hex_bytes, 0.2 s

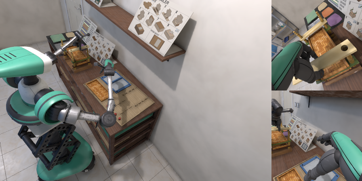R -170 799 1002, -43 77 48, 25 -41 88, 96, tips 15 -12 123, 21 106 124, 4 106 125, -13 107 122, -28 104 102. L -481 909 1399, 2 100 1, 63 0 -78, 18, tips 15 -24 124, 15 -70 125, 6 -45 62, -10 -43 56, -22 -42 51. Base. Camera 1191, 9 72 69, 99 -12 0

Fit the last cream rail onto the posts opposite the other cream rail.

80080080080080080000080080080080080080080080080080080080080080080080A804826800800800F7F800800800800800800800800800800800800800800800800800800
